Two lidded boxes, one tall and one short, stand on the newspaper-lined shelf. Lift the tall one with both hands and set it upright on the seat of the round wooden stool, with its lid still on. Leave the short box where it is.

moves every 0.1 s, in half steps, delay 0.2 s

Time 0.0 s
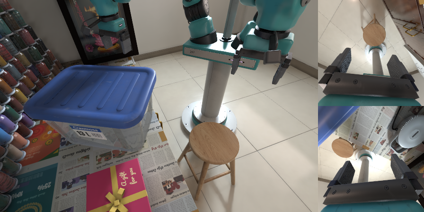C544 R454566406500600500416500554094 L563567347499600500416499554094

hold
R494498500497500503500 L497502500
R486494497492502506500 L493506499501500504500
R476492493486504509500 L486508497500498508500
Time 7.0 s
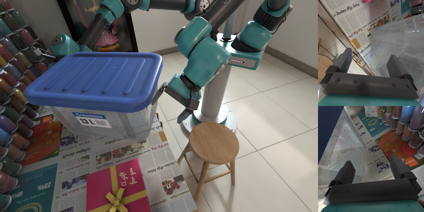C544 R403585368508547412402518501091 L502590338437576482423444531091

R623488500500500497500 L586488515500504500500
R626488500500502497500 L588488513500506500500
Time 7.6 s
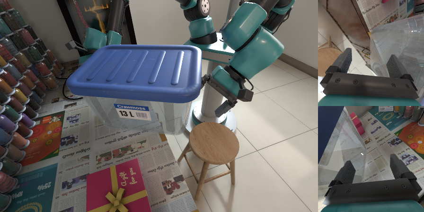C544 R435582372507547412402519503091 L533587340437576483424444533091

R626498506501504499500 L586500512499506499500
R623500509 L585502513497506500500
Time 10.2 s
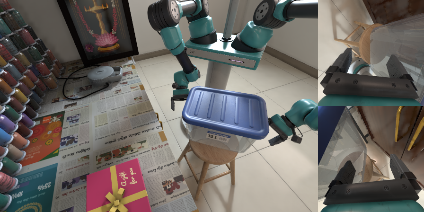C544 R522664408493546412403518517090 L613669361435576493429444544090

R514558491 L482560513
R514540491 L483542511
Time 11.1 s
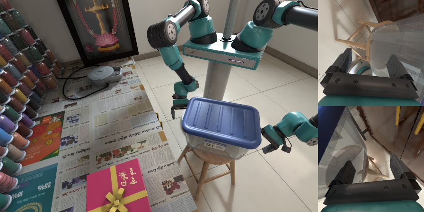C544 R522681408493547412403518517090 L613686362436576493429444544090

R513508490 L482510510
R513510490 L482512513
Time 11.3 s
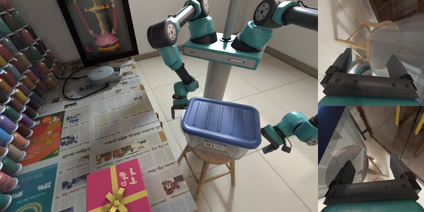C544 R522681408494547412403518517090 L613686362436576493429444544090

R513510490 L482512513
R513512490 L483512511
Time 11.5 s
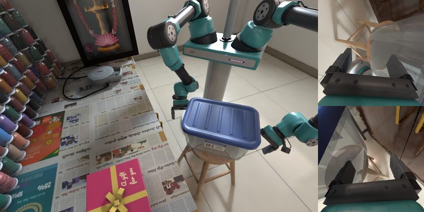C544 R522683408493547412403518517090 L613687362435576493429444544090

R513512490 L483512511
R513510490 L482512510
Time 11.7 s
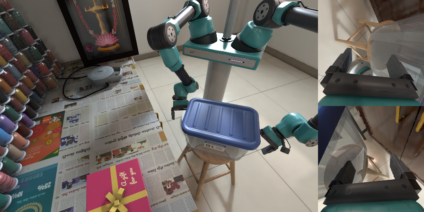C544 R521684408493547412403518517090 L613688362435576493429444544090

R513510490 L482512510
R500500500500500500500 L500500500500500500500
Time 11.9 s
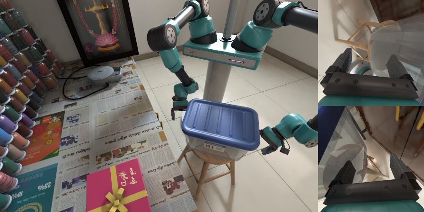C544 R521685408494546412403519517091 L613690362435576492430444544091

hold
hold
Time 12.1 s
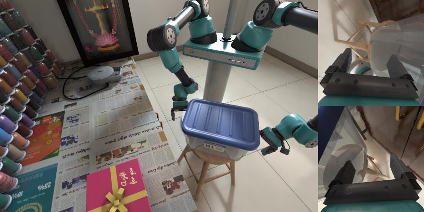C544 R521685408494546411403519517091 L613690362435575492430444544091

hold
hold
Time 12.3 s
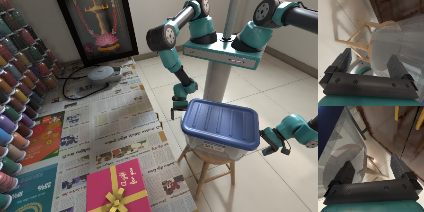C544 R521685409494546411403519517093 L613690361435576492430444544093

hold
R503502497 L496502504
R499504499 L500504503
R484504504 L516504498
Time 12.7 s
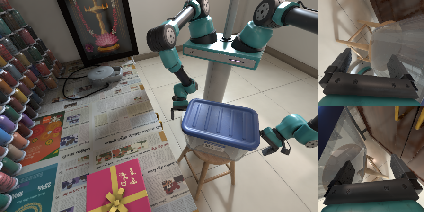C544 R521685409493546412403518517093 L613690361435576492430444544093

R468500513 L534500494
R451490525 L554488488
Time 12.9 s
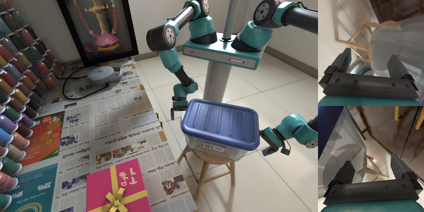C544 R521685409494546411403519517094 L614690361435575492430444544094

R444480535 L566478489
R445466542 L571468499
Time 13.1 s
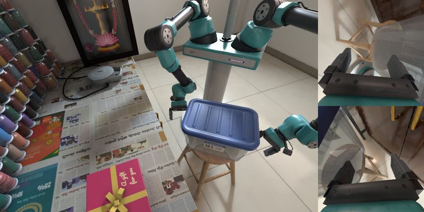C544 R517686410494546412403519517094 L617690360435575492430444544094

R454458547 L567458506
R467454546 L555454512
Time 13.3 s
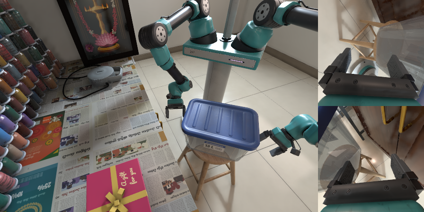C544 R511684414494546412403519517094 L624688359435576492430444544094

R476456541 L543454517
R489466528 L527466515
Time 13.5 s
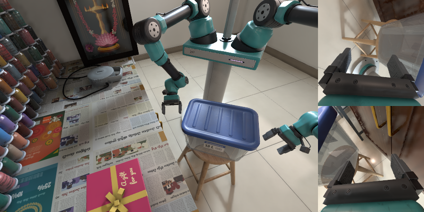C544 R506679419494546412403519517094 L632684360435576492430444544094

R495478517 L514478511
R499490507 L506490506
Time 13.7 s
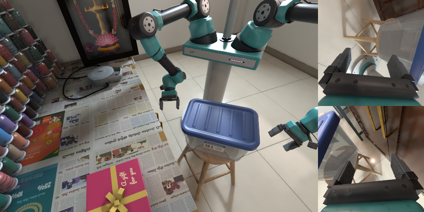C544 R504674424494546412403519517094 L637678362435576492430444544094

R499498501 L501498501
R500500500
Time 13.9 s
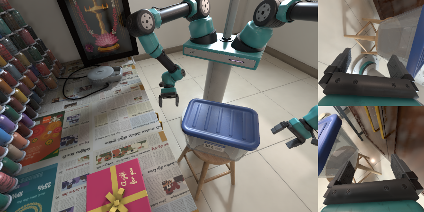C544 R503671426494546412403519517094 L638676363435576492430444544094

hold
hold
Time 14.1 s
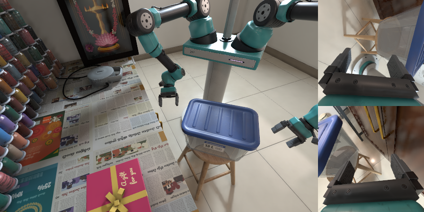C544 R503671426494546412403518517094 L639675363435576492430444544094

hold
hold
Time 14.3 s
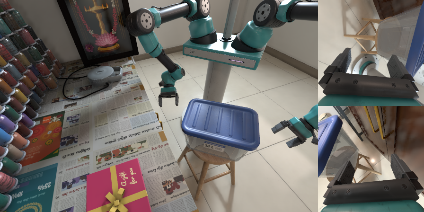C544 R503671426494546412403519517094 L639675363435576492430444544094

hold
hold
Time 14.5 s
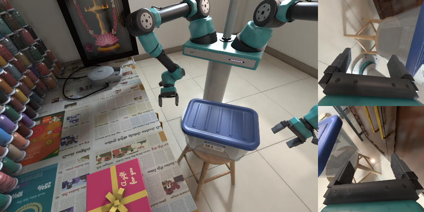C544 R503671426494546412403519517094 L639675363435576492430444544094

hold
hold
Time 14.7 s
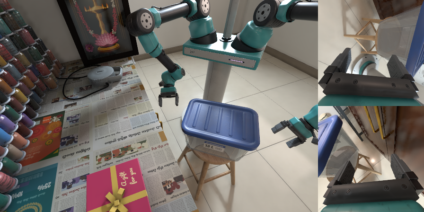C544 R503671426494546412403519517094 L639675363435576492430444544094

done
